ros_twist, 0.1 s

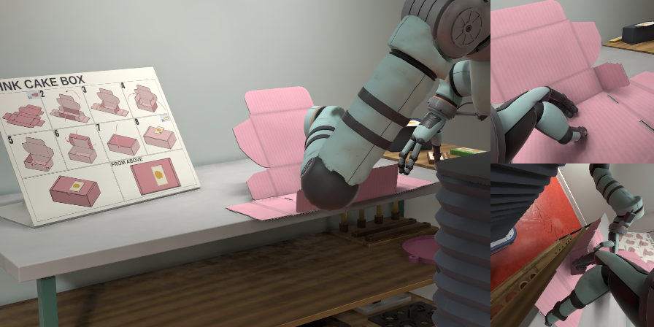R 399 -104 50, 24 -11 -96, 2 99 -11, 81, tips 13 -11 103, 18 89 104, 4 89 106. L 478 85 19, -2 -50 -87, -100 1 1, 28, tips 13 -19 104, 18 -59 106, 3 -59 105. Base. Camera -718 1144 385, 81 -56 -20, -57 -82 -2

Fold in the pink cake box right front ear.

right_twist: {linear: {x: 0.075, y: 0.123, z: 0.026}, angular: {x: 0.01, y: 0.49, z: 0.01}}
right_gripper: {position: 0.081}
right_thumb: {thumb_x: 0.000, thumb_y: 0.000, thumb_z: 0.000}
right_index: {index_x: 0.000, index_y: 0.000, index_z: 0.000}
right_middle: {middle_x: 0.000, middle_y: 0.000, middle_z: 0.000}
left_twist: {linear: {x: 0.004, y: 0.000, z: -0.002}, angular: {x: 0.00, y: 0.00, z: 0.00}}
left_gripper: {position: 0.033}
left_thumb: {thumb_x: 0.000, thumb_y: 0.000, thumb_z: 0.000}
left_index: {index_x: 0.000, index_y: 0.000, index_z: 0.000}
left_middle: {middle_x: 0.000, middle_y: 0.000, middle_z: 0.000}
cmd_vel: {linear: {x: 0.000, y: 0.000}, angular: {z: 0.00}}
